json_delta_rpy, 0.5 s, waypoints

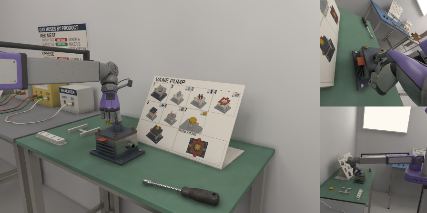R 724 164 913, 4 2 -100, -55 -84 -4, 0, tips 15 37 104, 24 56 104, 7 34 78, -8 30 71, -18 31 63. Base. Camera 192 -652 1235, 67 70 -25, 72 -69 -1

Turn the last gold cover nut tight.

{"arm": {"position": {"x": 0.1, "y": -2.8, "z": -2.0}, "rotation": {"roll": -0.8, "pitch": 1.9, "yaw": 70.3}, "grip": 0.04, "thumb": {"thumb_x": 2.0, "thumb_y": -5.6, "thumb_z": 0.4}, "index": {"index_x": -5.3, "index_y": 8.5, "index_z": 1.4}, "middle": {"middle_x": 0.0, "middle_y": 2.1, "middle_z": 7.6}, "ring": {"ring_x": -0.7, "ring_y": 1.8, "ring_z": 5.7}, "little": {"little_x": 0.7, "little_y": 0.4, "little_z": 6.4}}, "base": {"forward": -0.3, "left": -0.1, "turn_left": 0.0}}
